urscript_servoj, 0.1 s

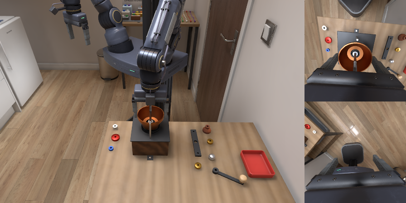R joints -4 17 33 106 -26 74 47, 367 -87 1129, 0 0 -100, 0 -100 0, 110. L joints 15 28 -11 95 -17 50 23, 447 400 977, 0 0 -100, -60 80 0, 101. Torso joints 584. Base. Camera 924 778 1500, -63 -49 -61, -61 79 0
servoj([-0.0636, 0.3011, 0.5676, 1.8514, -0.4611, 1.2828, 0.8166]) # right
rq_move(0) # right
servoj([0.2630, 0.4896, -0.1898, 1.6613, -0.2982, 0.8743, 0.4018]) # left
rq_move(20) # left
set_torso([0.584])
set_base([0.000, 0.000, 0.0000])

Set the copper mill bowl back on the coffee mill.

servoj([0.2655, 0.4872, -0.1895, 1.6677, -0.2982, 0.8622, 0.4003]) # left
rq_move(0) # left
set_base([0.000, 0.000, -0.0003])
